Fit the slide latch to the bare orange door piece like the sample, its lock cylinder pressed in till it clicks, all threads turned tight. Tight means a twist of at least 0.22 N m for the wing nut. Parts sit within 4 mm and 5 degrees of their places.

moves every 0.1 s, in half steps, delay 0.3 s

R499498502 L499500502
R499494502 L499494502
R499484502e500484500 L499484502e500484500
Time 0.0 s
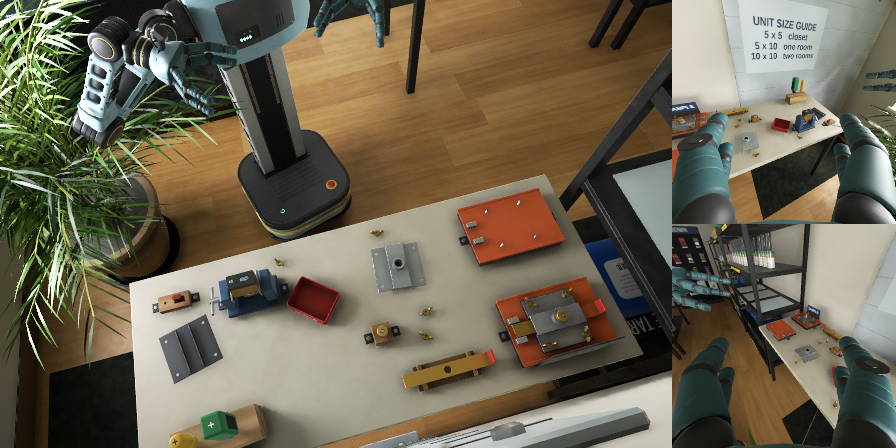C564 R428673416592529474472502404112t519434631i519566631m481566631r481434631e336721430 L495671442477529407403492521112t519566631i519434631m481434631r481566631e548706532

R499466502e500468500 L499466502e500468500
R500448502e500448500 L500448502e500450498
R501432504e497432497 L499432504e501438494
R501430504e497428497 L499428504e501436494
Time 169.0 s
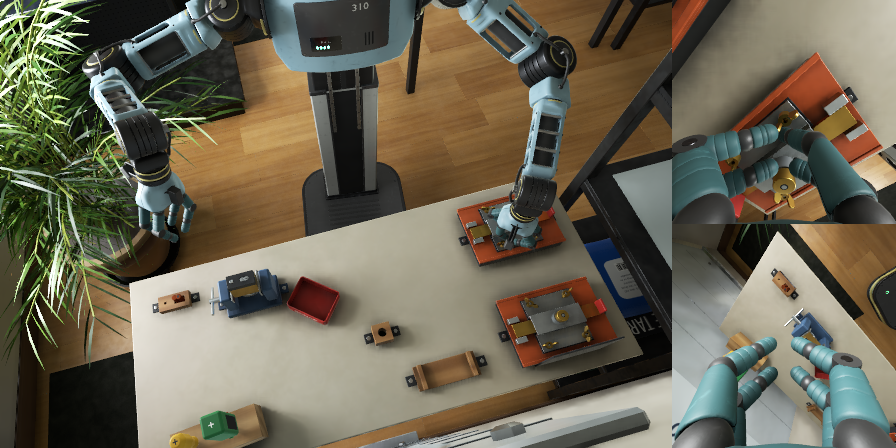C564 R403701347491594468549532581014t519485631i519515631m481515631r481485631e370675426 L589769366500600501412500547000t501500633i519487605m481487605r481513605e603699440

L438502498t500497499
L446502533
L479500560t500502501
L515498564t500504502
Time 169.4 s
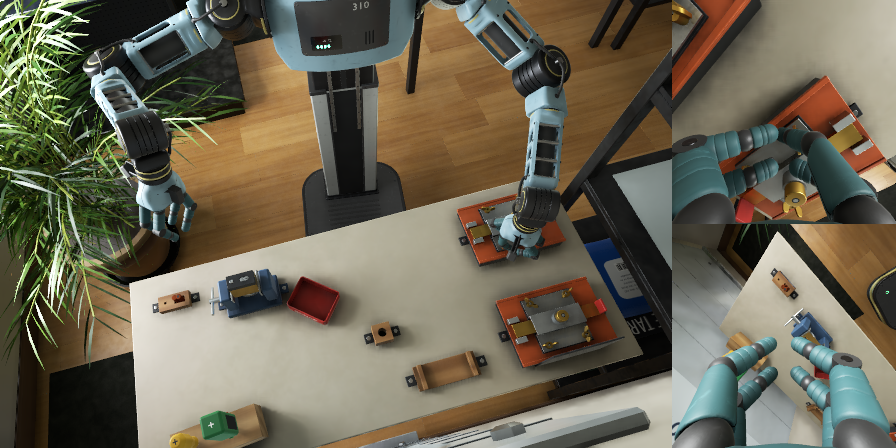C564 R403701347491594468549532581014t519485631i519515631m481515631r481485631e370675426 L588769360500600500412500547000t501498632i519487605m481487605r481513605e598699434

L546498541
L563500508t498505501
L552500467
L526502443
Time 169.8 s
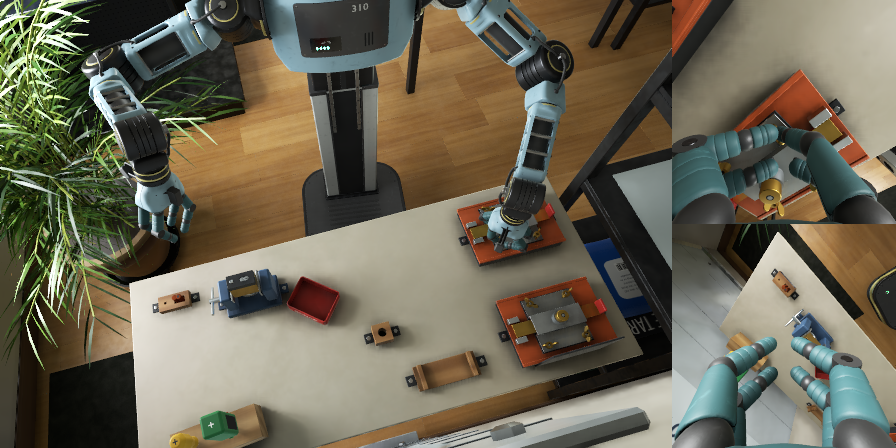C564 R403702347491594468550532581014t519485631i519515631m481515631r481485631e370675427 L583769366500600500412500547000t503498632i519487605m481487605r481513605e601699439

L485500444t499496498
L452500460
L439500495t499496498
L446502531
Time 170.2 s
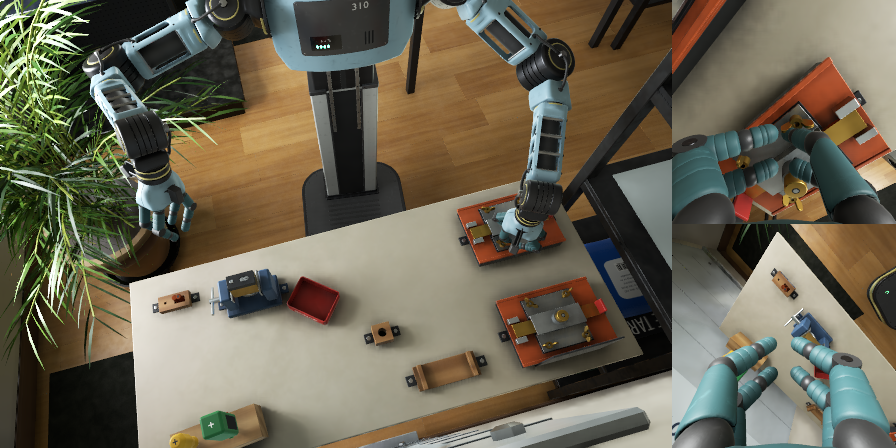C564 R403701348491594468549532581014t519485631i519515631m481515631r481485631e370675426 L590769363500600501411500547000t501504634i519487605m481487605r481513605e601699438

L479500558
L515498564t499503501
L547498543
L564500510t499504501
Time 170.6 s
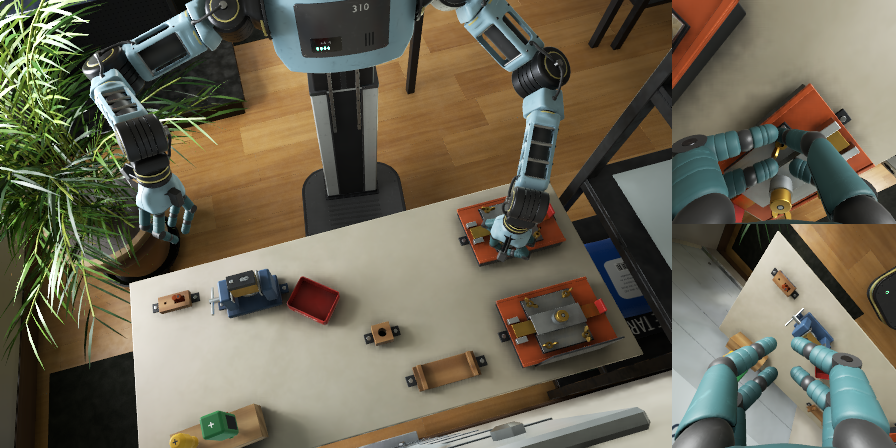C564 R403702346491594469549532581014t519485631i519515631m481515631r481485631e370675426 L582769361500600500412500547000t501496631i519487605m481487605r481513605e599700435

L552500469t499501500
L526500443
L485500442
L454500459t499496498
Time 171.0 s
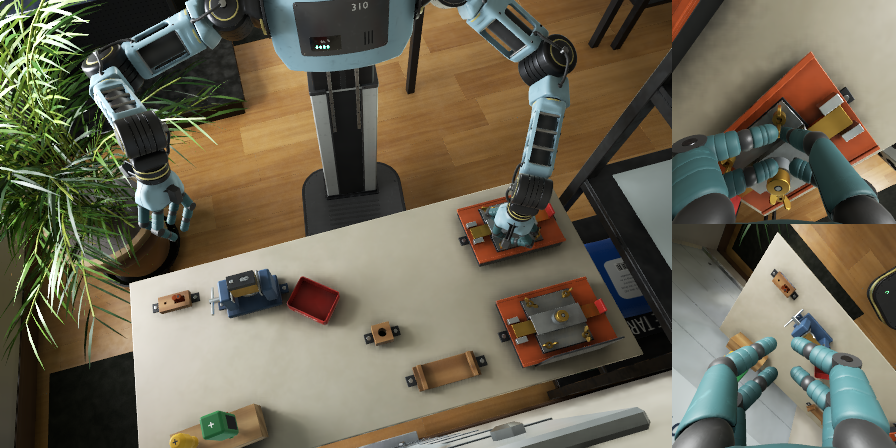C564 R403701348491594468550532581014t519485631i519515631m481515631r481485631e370675427 L588769367500600500412500547000t501503633i519487605m481487605r481513605e603698441

L439500495t499496498
L444502533
L477500559
L513500565t499503501
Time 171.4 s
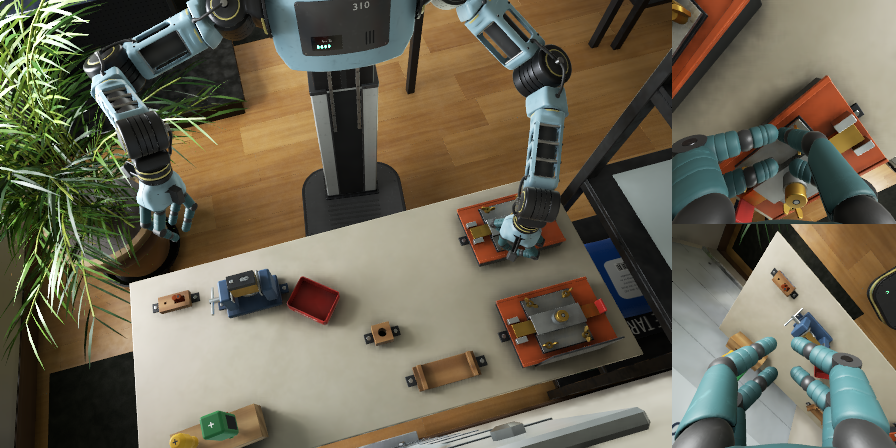C564 R404701347491594468549532581014t519485631i519515631m481515631r481485631e370675426 L587769360500600500411500546000t501498632i519487605m481487605r481513605e599699434

L547498543
L563500508t499504501
L552500469t499501500
L528502442
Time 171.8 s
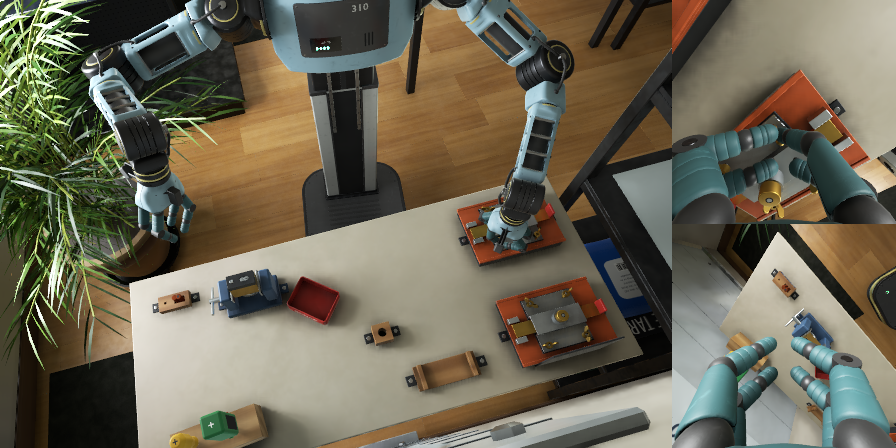C564 R403702347491594468550532581014t519485631i519515631m481515631r481485631e370675427 L583769366500600500412501547000t501498632i519487605m481487605r481513605e601699438

L487500443t499497499
L454500459t499495498
L437500496
L444502531
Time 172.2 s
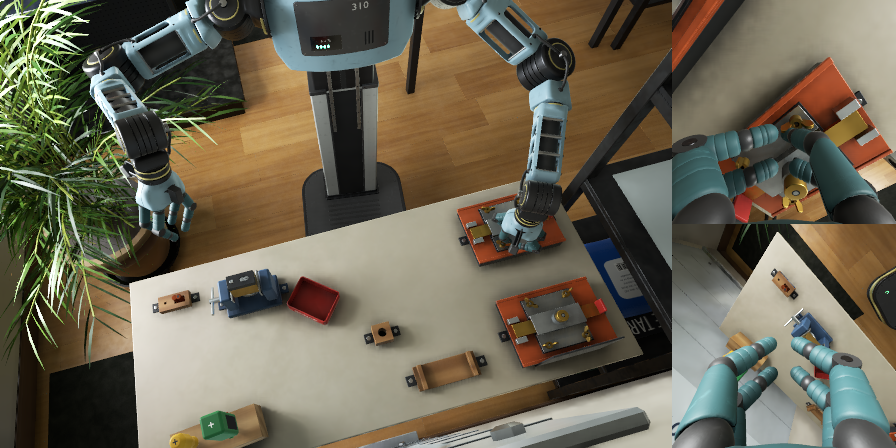C564 R403701348491594468549532581014t519485631i519515631m481515631r481485631e370675426 L590770364500600501411500547000t501504634i519487605m481487605r481513605e601698438

L478500554t499502500
L513496557
L526486541t499504501
L524476523t499504501
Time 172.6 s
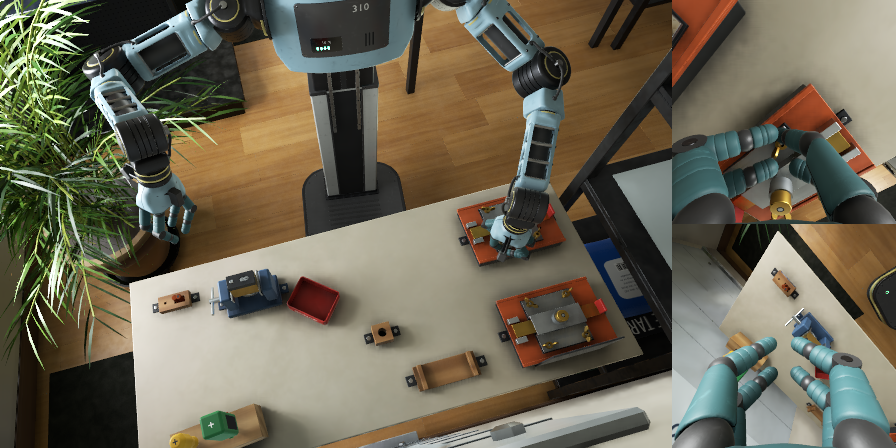C564 R403702347491594468549532581014t519485631i519515631m481515631r481485631e370675426 L582770361500600500412500547000t501496631i519487605m481487605r481513605e599699434

L515464511
L509458504
L507464503
Lt500498499
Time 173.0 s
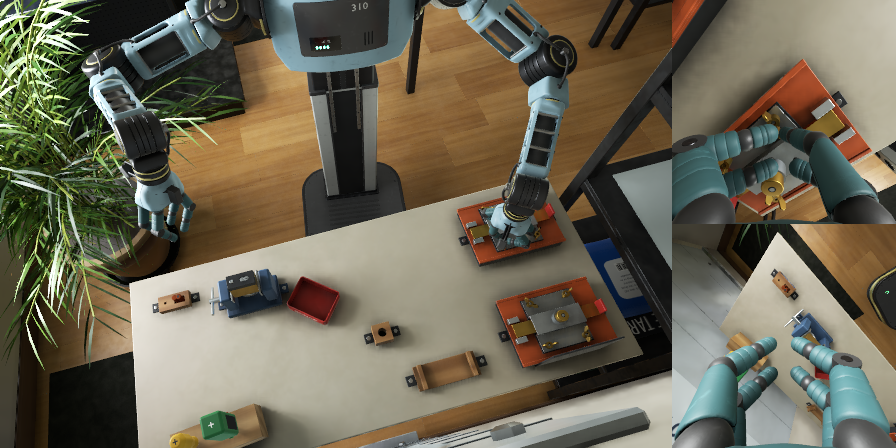C564 R403701347491594468550532581014t519485631i519515631m481515631r481485631e370675427 L584768367500600500412500547000t501503633i519487605m481487605r481513605e603698440

hold
hold
hold
hold
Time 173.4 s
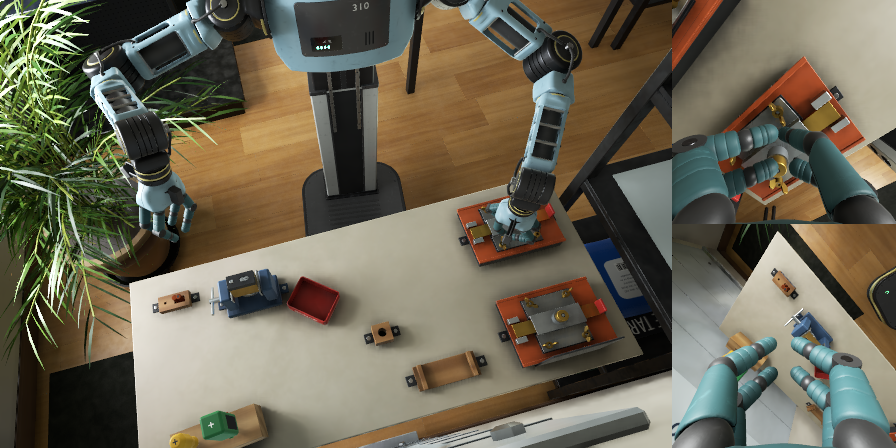C564 R403701347491594468549532581014t519485631i519515631m481515631r481485631e370675426 L585763367500600500412500547000t501500632i519487605m481487605r481513605e605696441

L507494503500482500500
L515490505500464500500
L528488508498434500500
L540492511498412500500
L548496514500392500500
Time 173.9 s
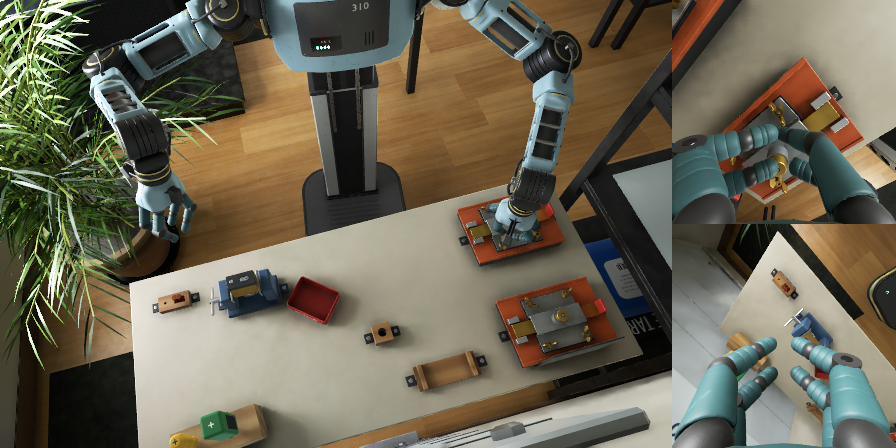C564 R403701347491594468549532581014t519485631i519515631m481515631r481485631e370675426 L585763367500600500411500545000t501500632i519487605m481487605r481513605e605696441

L553498515500384500500
L555500514500378500500
L554498512500378500500e504504516
L550500513500384500500
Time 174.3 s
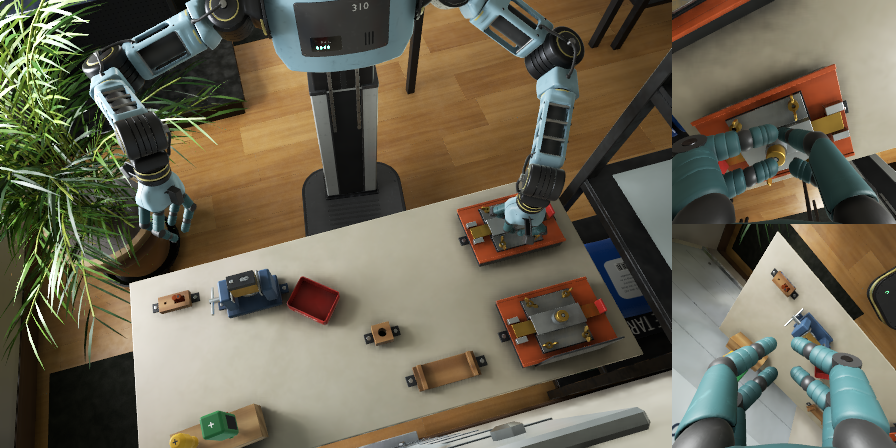C564 R403701347491594468549532581014t519485631i519515631m481515631r481485631e370675426 L590761368500600500400500506000t501500632i519487605m481487605r481513605e606695443

L546500512500396500500
L535504510500420498500
L527504508500442498500
hold
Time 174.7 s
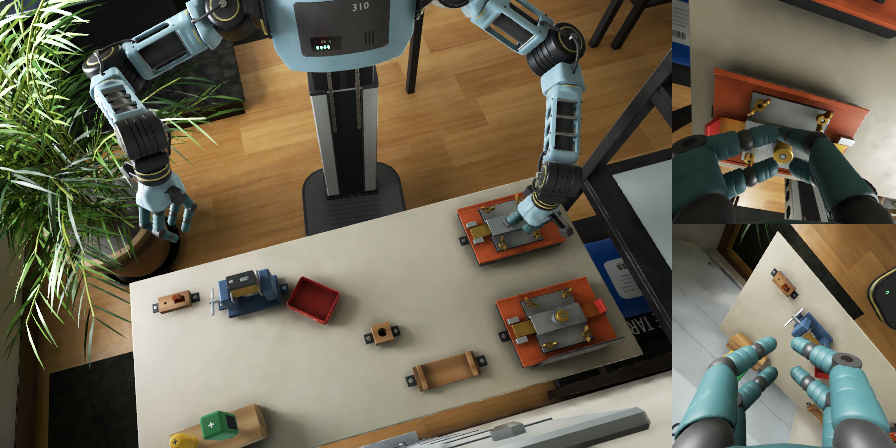C564 R403701347491594468549532581014t519485631i519515631m481515631r481485631e370675426 L599761370499600500416499445000t501500632i519487605m481487605r481513605e607695446

L507502504500484500500
hold
L500500502
hold
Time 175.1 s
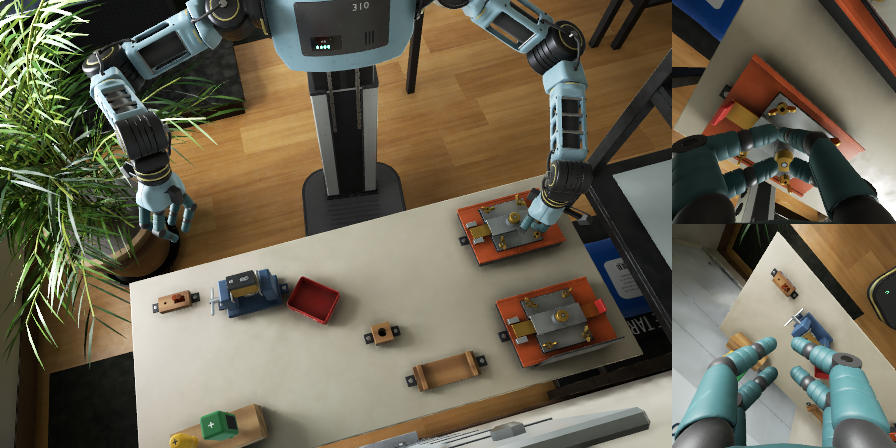C564 R403701347491594468549532581014t519485631i519515631m481515631r481485631e370675426 L604762371500600500442500418000t501500632i519487605m481487605r481513605e608695447

hold
L500514502
L500528502
L499538502
L503534505
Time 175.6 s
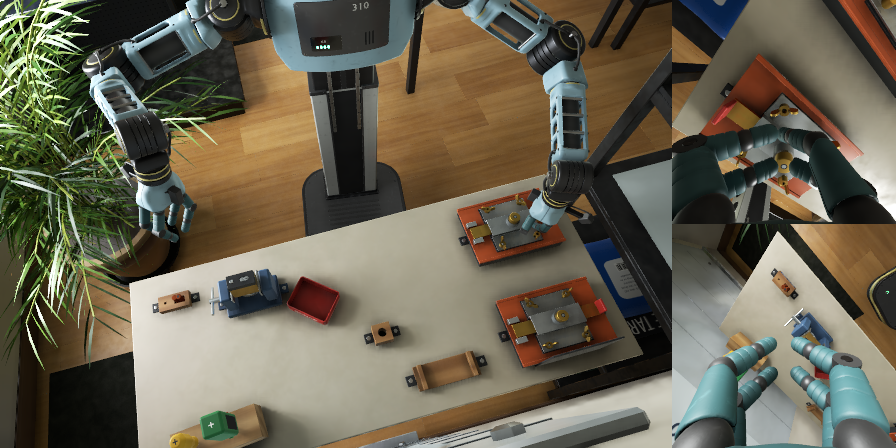C564 R403701347491594468549532581014t519485631i519515631m481515631r481485631e370675426 L604762371500600500444500417000t501500632i519487605m481487605r481513605e607695447

L518524516
L536512522
L548504505
L550500476t500499500
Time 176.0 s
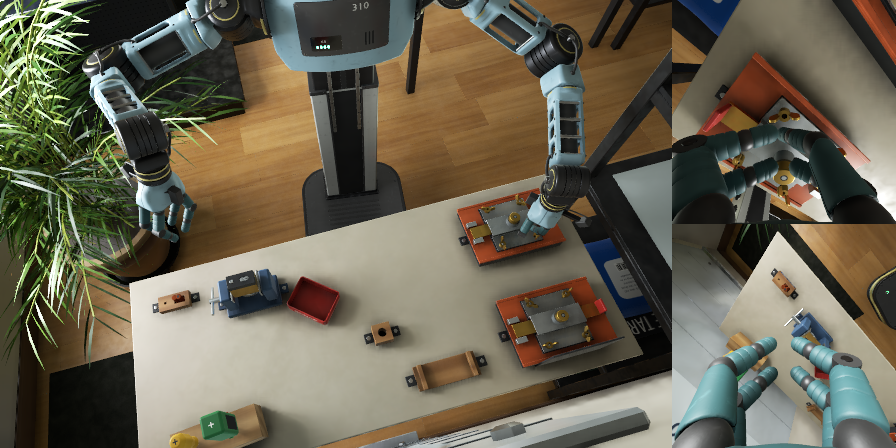C564 R403701347491594468549532581014t519485631i519515631m481515631r481485631e370675426 L604767371500600500444500417000t501500632i519487605m481487605r481513605e606697447

L530500450t500498500
L498502439t500498500
L461504456t500502501
L439502485
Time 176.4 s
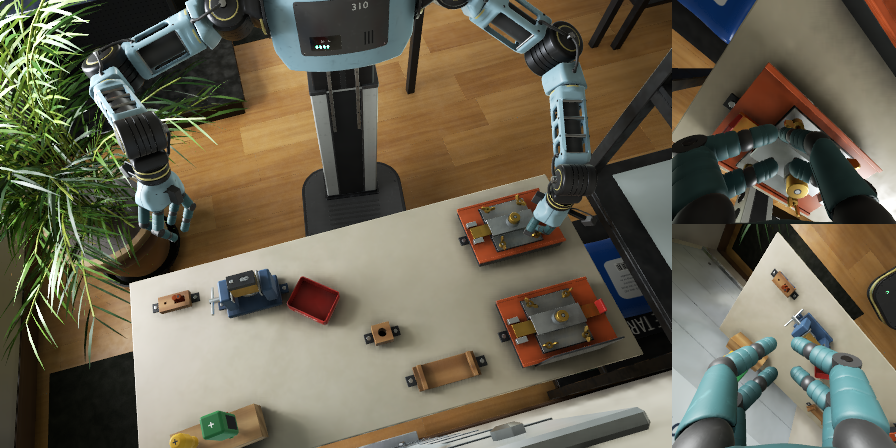C564 R403701347491594468549532581014t519485631i519515631m481515631r481485631e370675426 L608768373500600500444500417000t501502633i519487605m481487605r481513605e607696447

L443498528
L464496558t499505502
L503496565t498504501
L538498551
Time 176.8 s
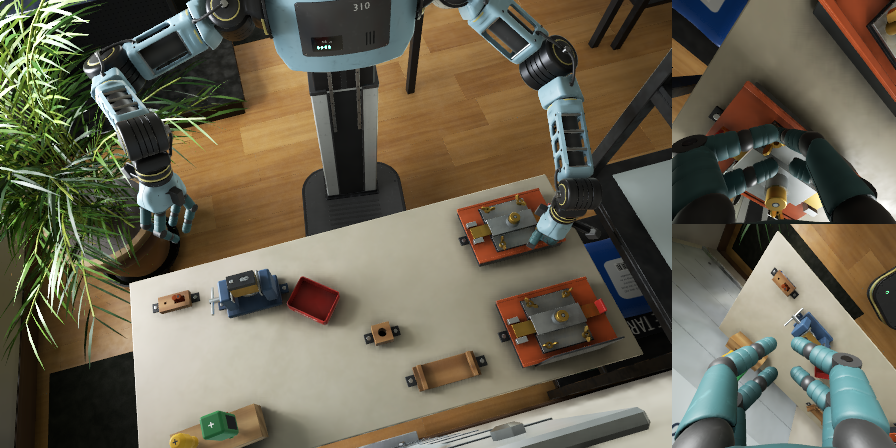C564 R404702347491594468549532581014t519485631i519515631m481515631r481485631e370675426 L608769365500600500444500417000t502495631i519487605m481487605r481513605e603698440

L558500513t499500499
L559502478t499498499
L533502449t500496498
L504502436t500497499
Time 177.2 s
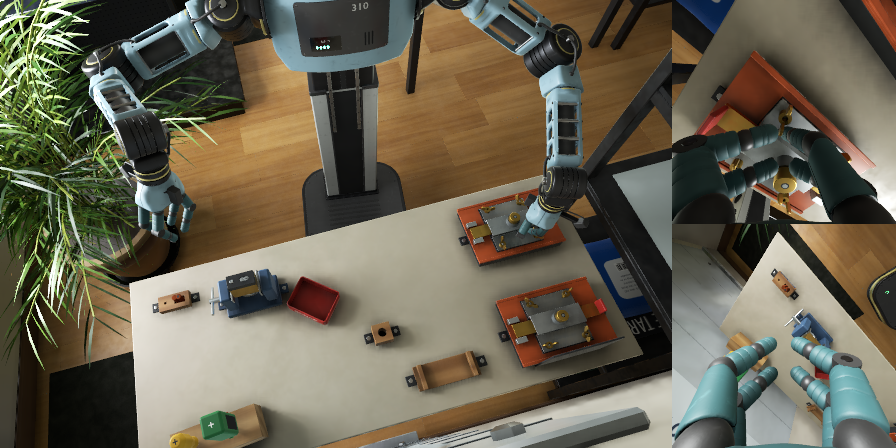C564 R403701347491594468550532581014t519485631i519515631m481515631r481485631e370675427 L605769372500600499444500417001t501504634i519487605m481487605r481513605e607697448

L464504453t500499499
L439500485
L442496526t499503501
L464496556t499504501
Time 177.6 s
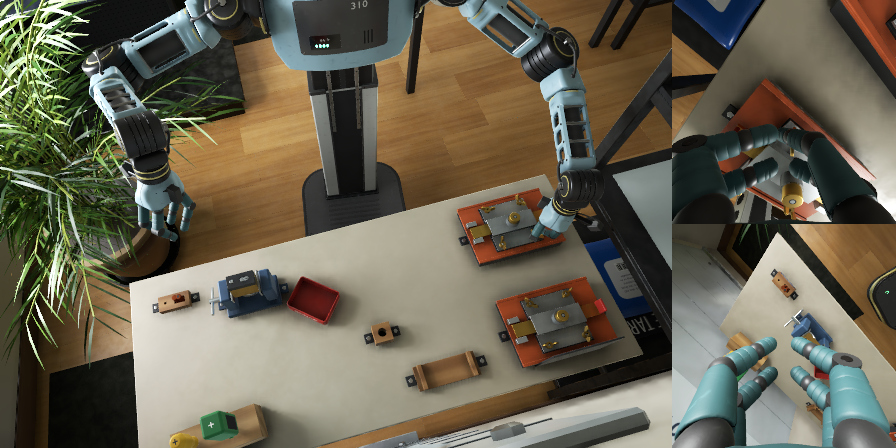C564 R403701348491594468549532581014t519485631i519515631m481515631r481485631e370675426 L611769370500600500444500417000t501499632i519487605m481487605r481513605e604697442

L502498563t498503501
L538498551t499501500
L559500515t499499499
L559500478t499496498
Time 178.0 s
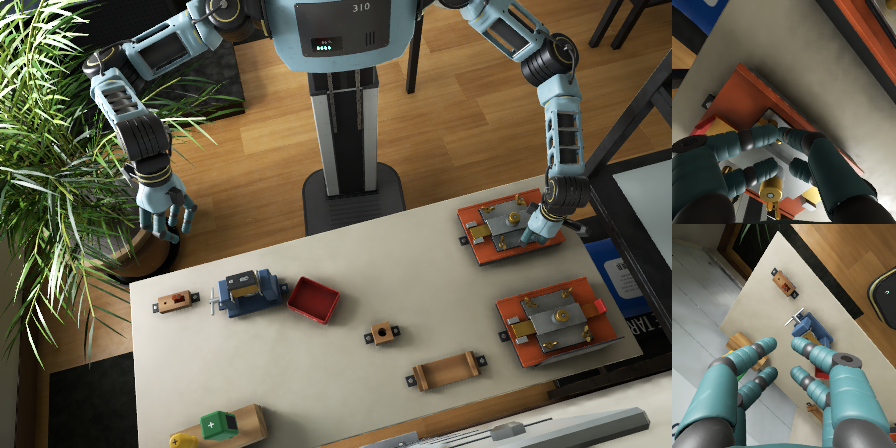C564 R403702347491594468549532581014t519485631i519515631m481515631r481485631e370675427 L604769368500600500444500417000t502500633i519487605m481487605r481513605e605698444

L533500449
L502502436t499497499
L463504455t499500500
L441502485t499502501
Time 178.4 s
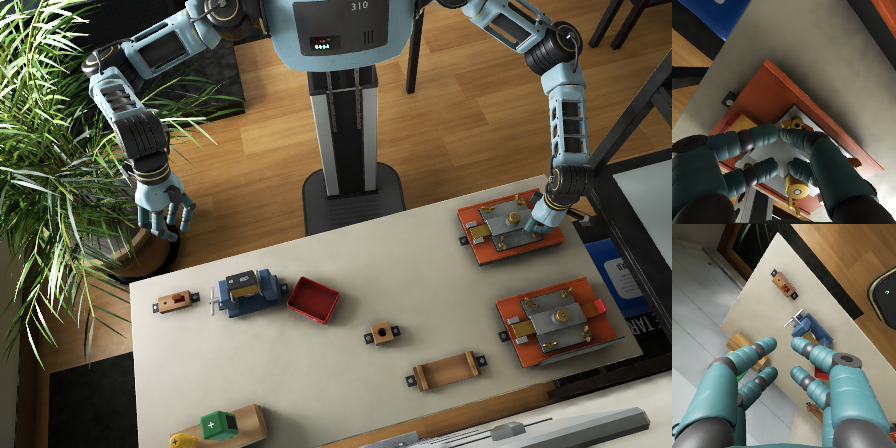C564 R403701348491594468550532581014t519485631i519515631m481515631r481485631e370675426 L609769373500600500444500417000t501502633i519487605m481487605r481513605e607696447

L444498525
L464496556t499504501
L502498563t498503500e527494553
L537500553t498502500
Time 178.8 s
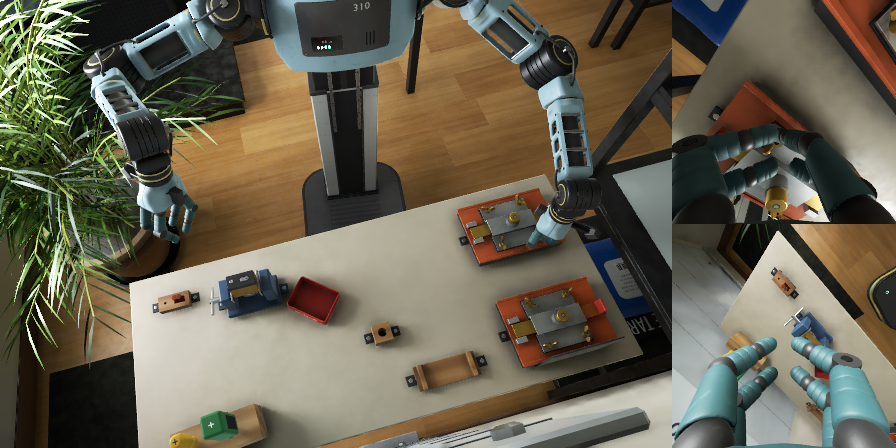C564 R404702347491594468549532581014t519485631i519515631m481515631r481485631e370675426 L608770365500600500445500417000t502494630i519487605m481487605r481513605e603698441

L557500516t499499499
L559500478
L534502451t499497498
L502502436t499498498
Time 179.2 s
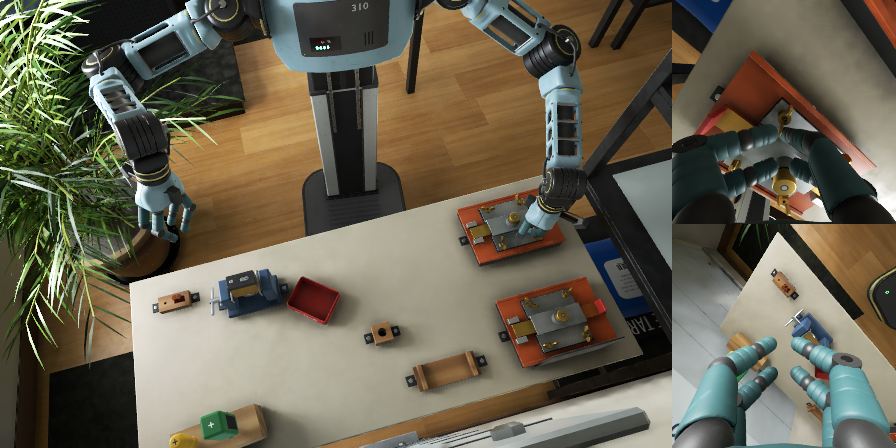C564 R403702347491594468550532581014t519485631i519515631m481515631r481485631e370675427 L605769372500600499444500417000t501503633i519487605m481487605r481513605e607697448

L463504455
L441500483
L448496522t499503501
L468494548t498505502
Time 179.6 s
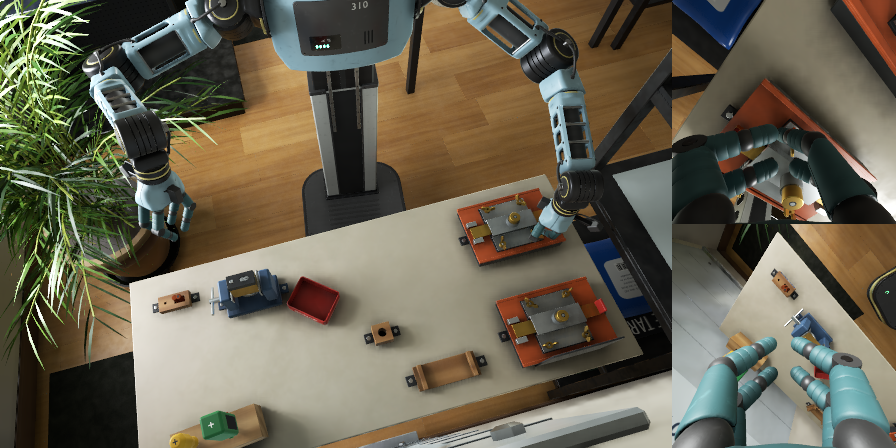C564 R403701347491594468549532581014t519485631i519515631m481515631r481485631e370675426 L611769368500600500444500417000t501498631i519487605m481487605r481513605e604698443

L488486548
L499476533
L503462514t499497499
L503458505
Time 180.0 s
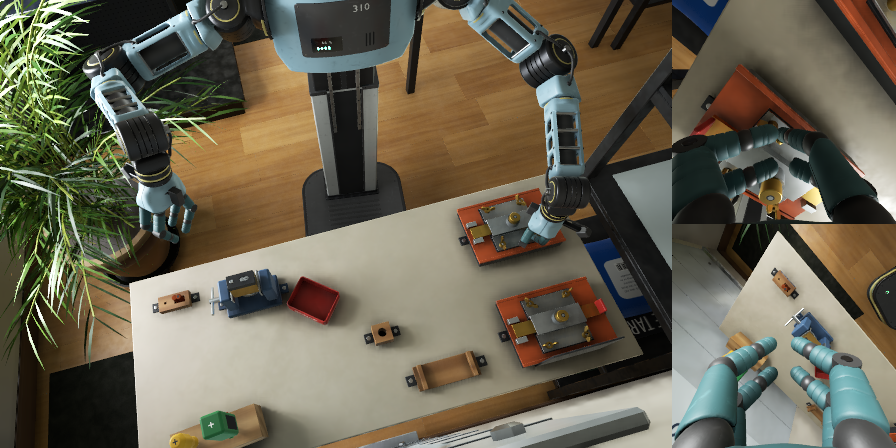C564 R403702347491594468549532581014t519485631i519515631m481515631r481485631e370675426 L604770368500600500444500417000t501500632i519487605m481487605r481513605e604699444

L502464501t499495498
L500478502t500498499
hold
hold
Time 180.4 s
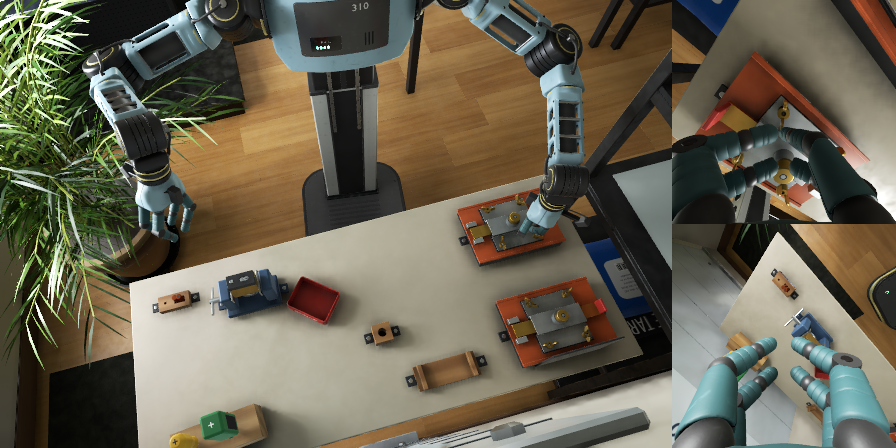C564 R403701347491594468549532581014t519485631i519515631m481515631r481485631e370675426 L604765371500600500444500417000t501501633i519487605m481487605r481513605e607696447

hold
hold
L488484509
L467470518
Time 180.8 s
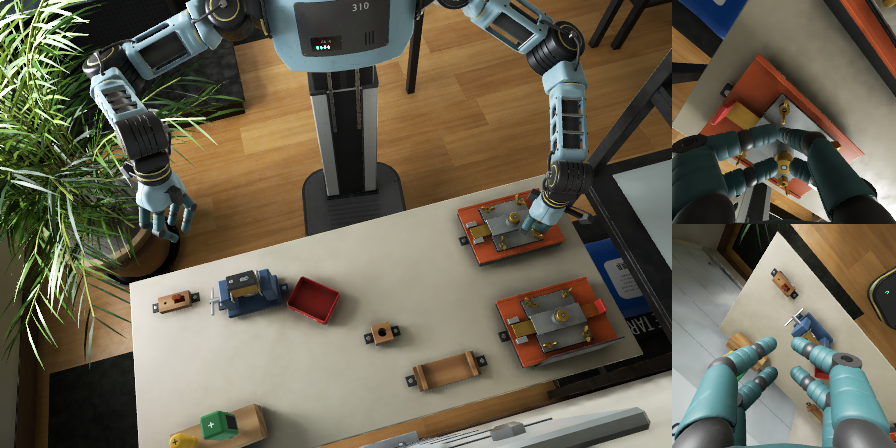C564 R403701347491594468549532581014t519485631i519515631m481515631r481485631e370675426 L604763371500600500444500417000t501499632i519487605m481487605r481513605e607696447

L430468537
L398478554
L379492565
L381502564
L409516550
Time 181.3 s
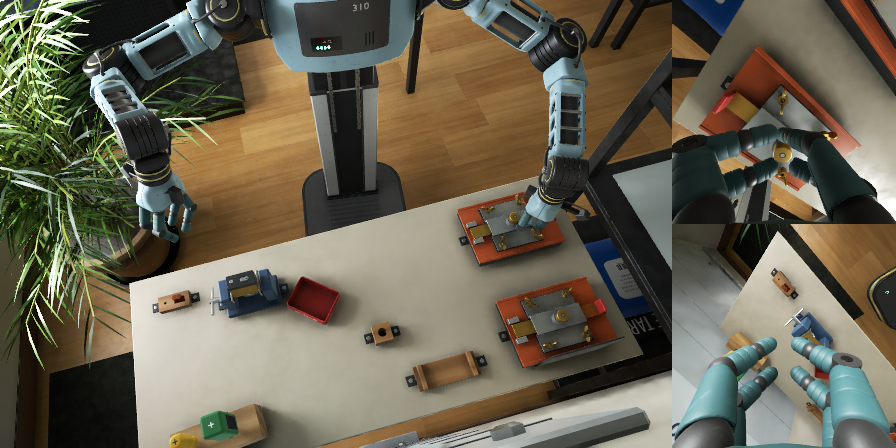C564 R403701347491594468549532581014t519485631i519515631m481515631r481485631e370675426 L601760372500600500444500417000t501499632i519487605m481487605r481513605e609694449

L440526532
L469524517
hold
hold
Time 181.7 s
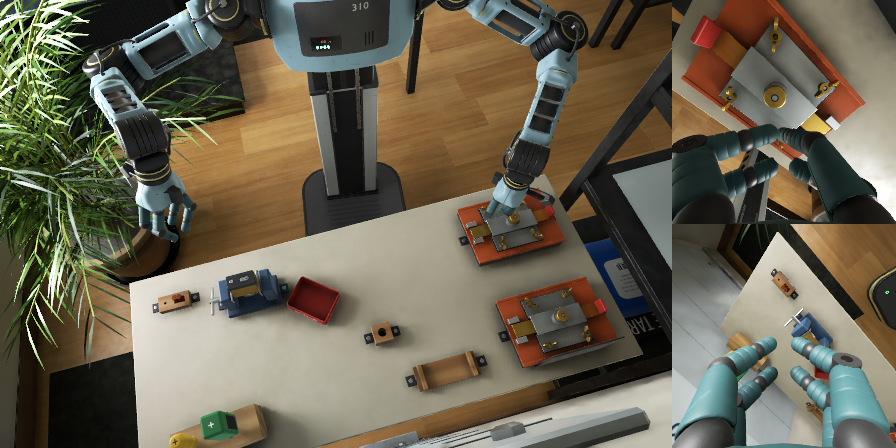C564 R403701347491594468549532581014t519485631i519515631m481515631r481485631e370675426 L584759381501600499444500417000t501499632i519487605m481487605r481513605e610694453

hold
hold
hold
L500514502
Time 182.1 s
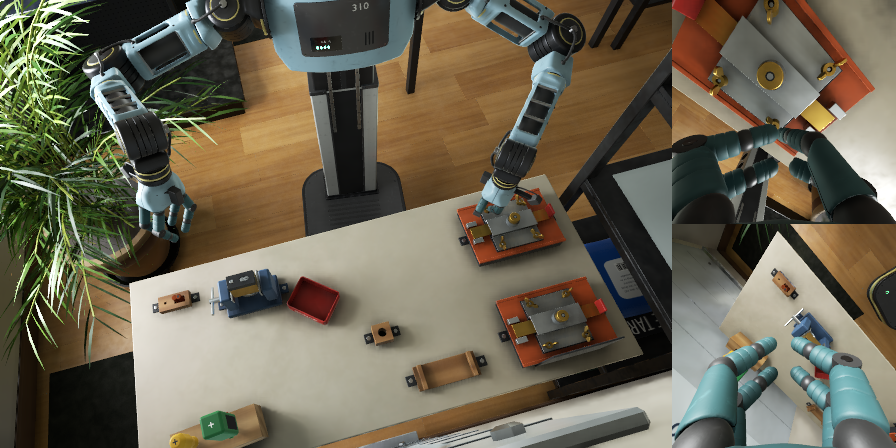C564 R403701347491594468549532581014t519485631i519515631m481515631r481485631e370675426 L579762384500600500444500417000t501499632i519487605m481487605r481513605e609696454

L500528502
L500538502
L499536504
L483524514
L467512526
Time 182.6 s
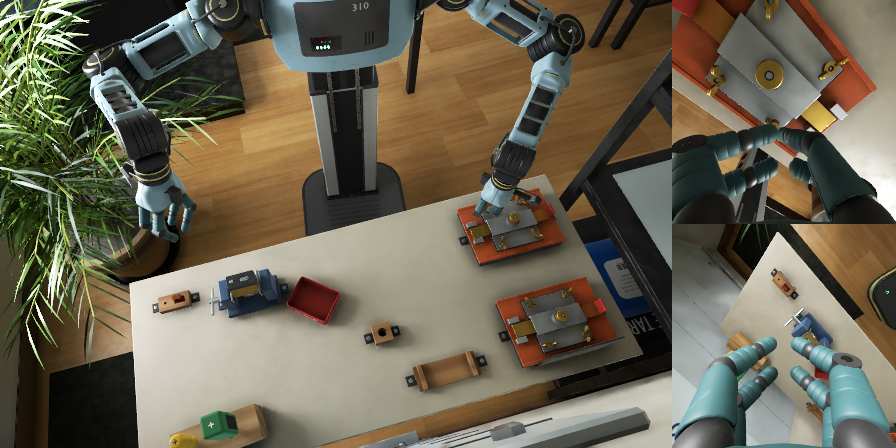C564 R403701347491594468549532581014t519485631i519515631m481515631r481485631e370675426 L579764384500600500444500417000t501499632i519487605m481487605r481513605e609696453

L478504546
L503502557
L536502547
L557500524
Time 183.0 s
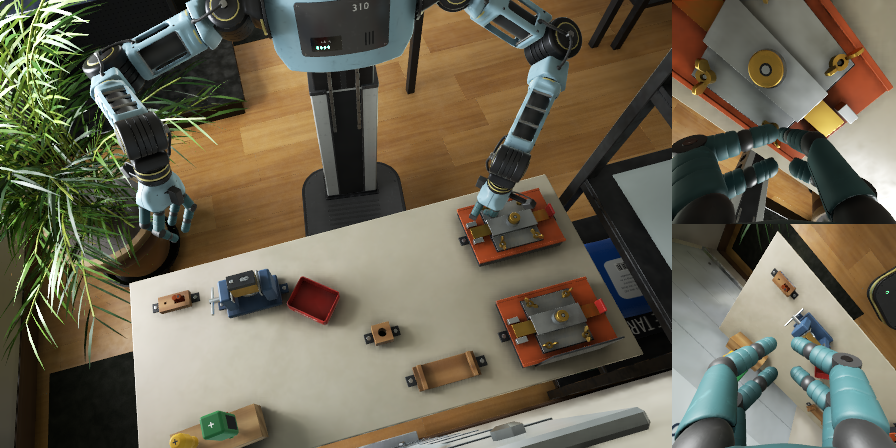C564 R403701347491594468549532581014t519485631i519515631m481515631r481485631e370675426 L577768385500600500444500417000t501499632i519487605m481487605r481513605e608698454

L556500485
L543500453t500495498
L508500439t500495498
L471502445
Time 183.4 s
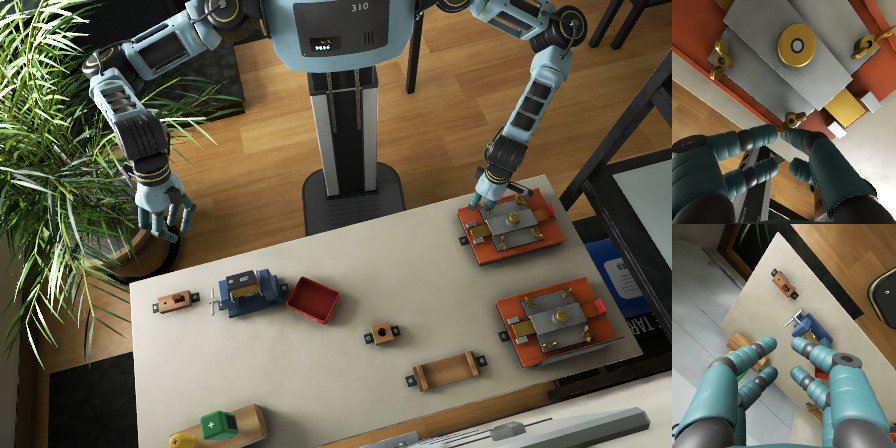C564 R403702347491594468550532581014t519485631i519515631m481515631r481485631e370675426 L578769392500600499444499417000t501504634i519487605m481487605r481513605e611694459

L444502480t500502501
L439498518
L461496552
L495498567t498505501
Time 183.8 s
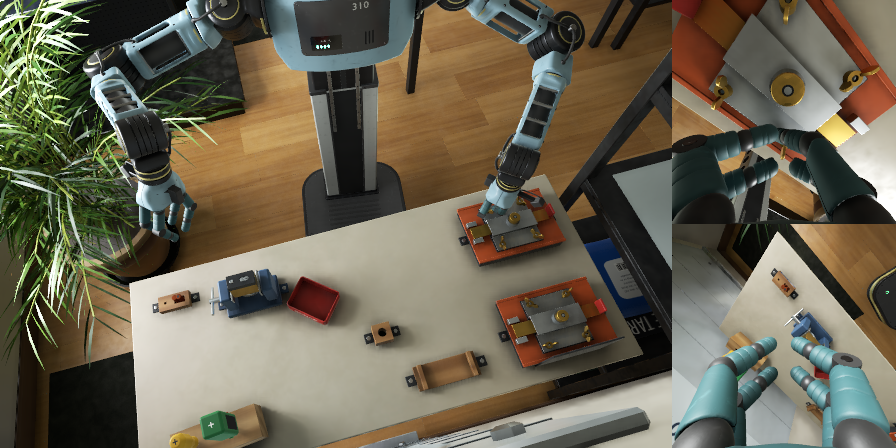C564 R404701347491594468549532581014t519485631i519515631m481515631r481485631e370675426 L582769385500600500444500417000t501495630i519487605m481487605r481513605e609697455

L533500554t498503500
L557500526
L558500485t499498499
L543502453
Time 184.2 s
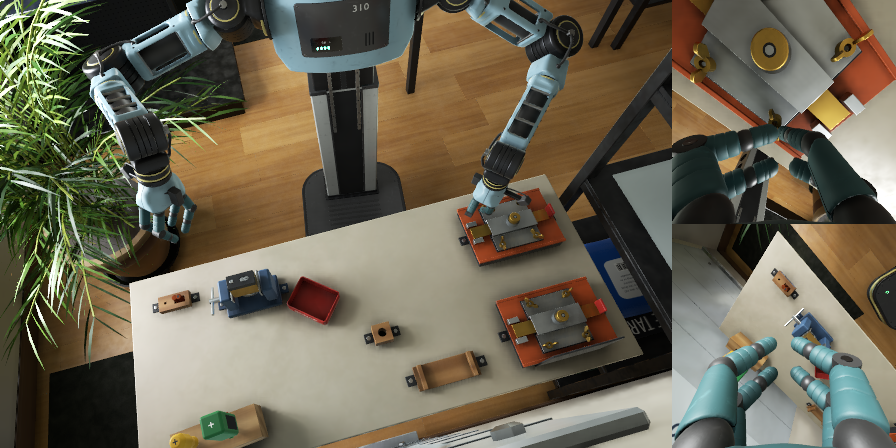C564 R403702347491594468550532581014t519485631i519515631m481515631r481485631e370675426 L576769389500600499444500417000t502501633i519487605m481487605r481513605e609697456

L510502436t500496499
L471504445t500499499
L444502480
L439498518t499503501
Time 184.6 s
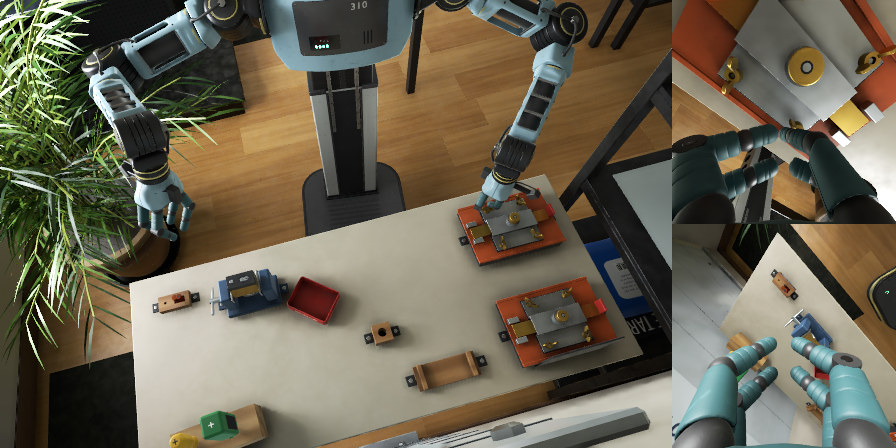C564 R402701348491594468550532581014t519485631i519515631m481515631r481485631e370675426 L582768390500600500444500417000t501500632i519487605m481487605r481513605e611694458

L461496552t499503501
L495496567t498503501
L533498554t499502500
L559500523t499500500
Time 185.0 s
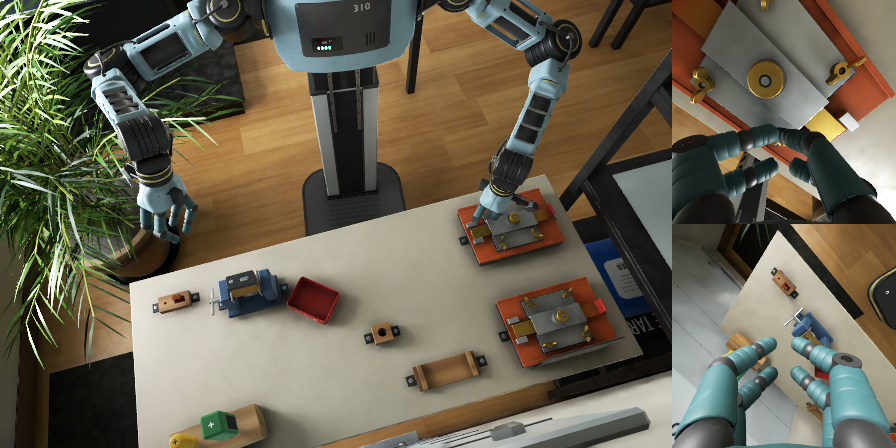C564 R404702347491594468549532581014t519485631i519515631m481515631r481485631e370675426 L579770384500600500444500417000t502495630i519487605m481487605r481513605e608698453

L558502485t499498499
L543502453
L508502439t500496498
L471502445
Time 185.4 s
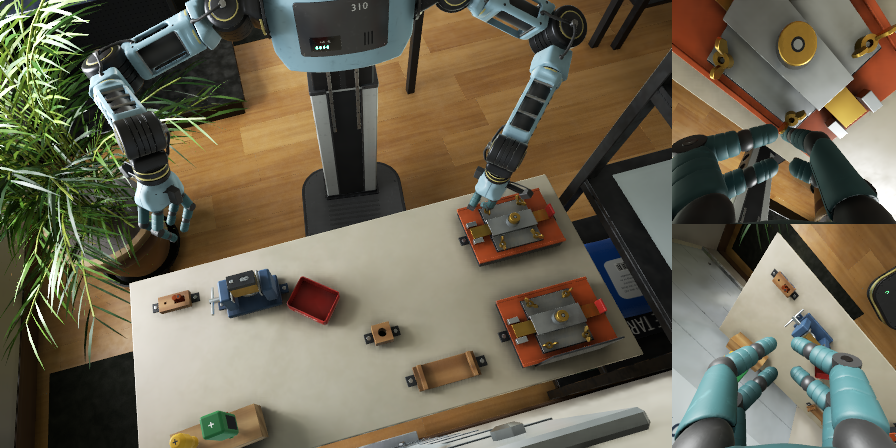C564 R403701347491594468550532581014t519485631i519515631m481515631r481485631e370675426 L578769392500600499444499417001t501505634i519487605m481487605r481513605e611694459

L444502480
L439498518t499503501
L460496550
L493498567t498504501
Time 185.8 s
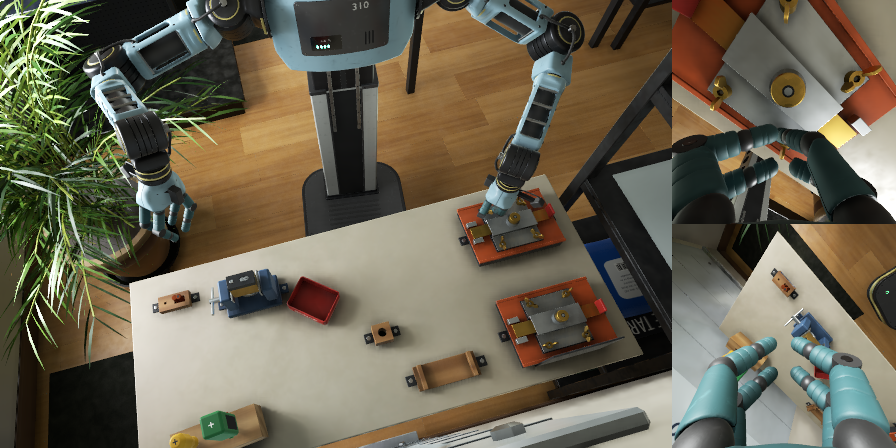C564 R404701347491594468549532581014t519485631i519515631m481515631r481485631e370675426 L582769385500600500444500417000t501496631i519487605m481487605r481513605e609697455

L533500554t498502500
L559500525
L558500485t499498499
L543500453
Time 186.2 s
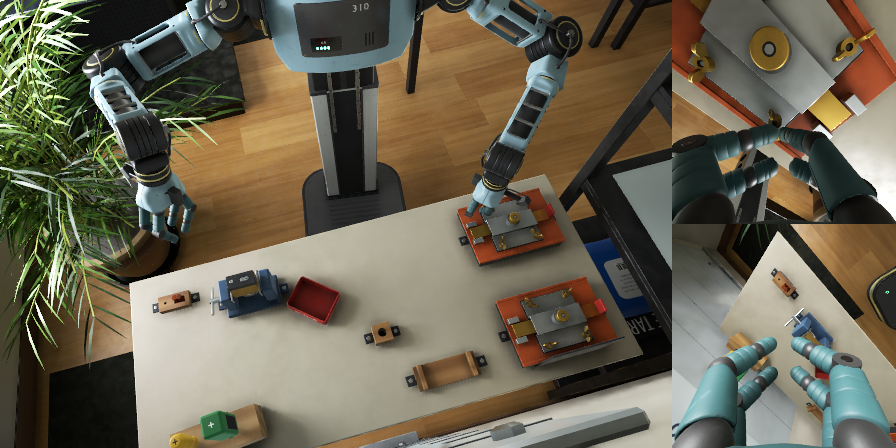C564 R403702347491594468549532581014t519485631i519515631m481515631r481485631e370675426 L575769387500600500444500417000t501500633i519487605m481487605r481513605e609697456

L509500442t499496499
L477500452t499499499
L465490473t499501500
L471476490t499502500
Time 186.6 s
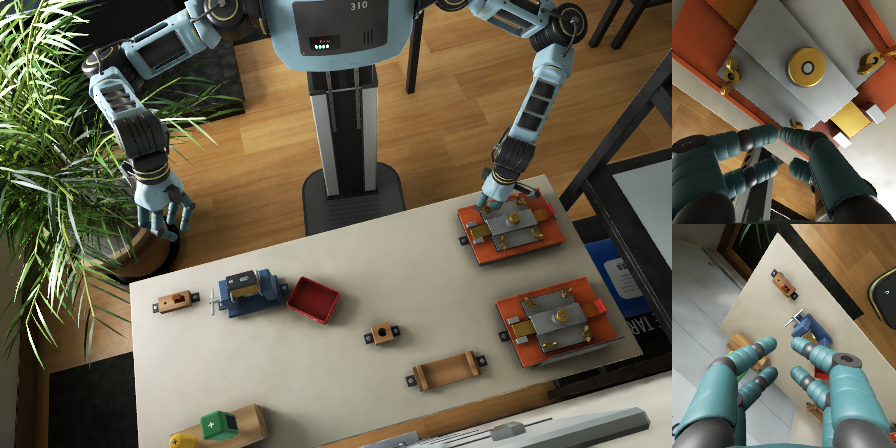C564 R403701348491594468549532581014t519485631i519515631m481515631r481485631e370675426 L582769390500600500444500417000t501500632i519487605m481487605r481513605e611694458

L484460500t499504501
L490454502t499505501
L495462503t498505501
Lt499502501
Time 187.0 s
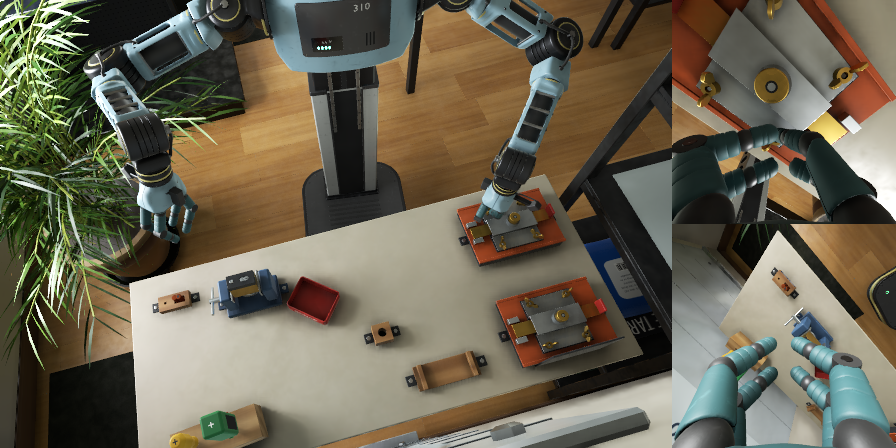C564 R404702347491594468549532581014t519485631i519515631m481515631r481485631e370675426 L580769384500600500444500417000t502495631i519487605m481487605r481513605e608698454

hold
Lt500499500
L500498502
hold
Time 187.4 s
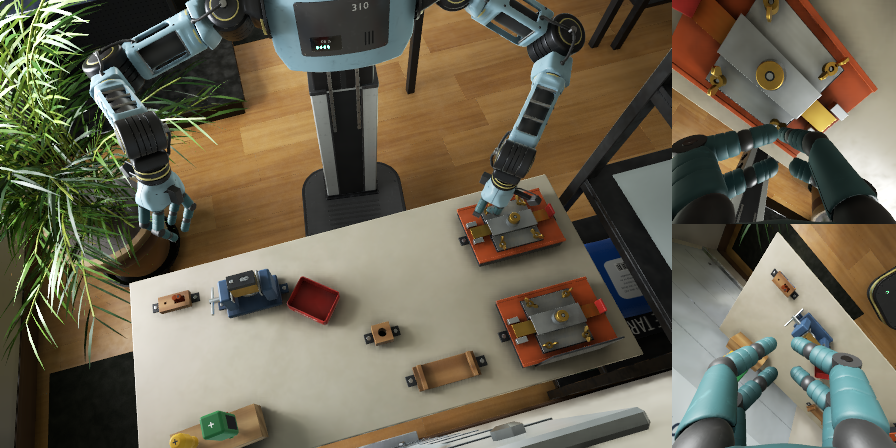C564 R403701347491594468549532581014t519485631i519515631m481515631r481485631e370675426 L579763384500600500444500417000t501501633i519487605m481487605r481513605e609696454

L499498502m500500501r500500501
Lt503510503i500495508m500495508r500505508
Lt507530506i500479522m500479522r500521522
Lt511550503i500459525m500459525r500541525
Lt514550498i500453518m500453518r500547518
